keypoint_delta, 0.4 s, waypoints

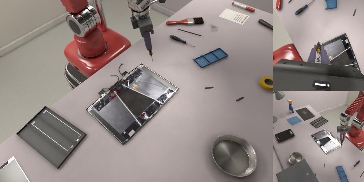R 17 572 652, 14 99 11, 21 8 -98, 17. Camera 720, -5 82 58, 100 6 0

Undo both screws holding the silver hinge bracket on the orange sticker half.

R494493519477505469450500486
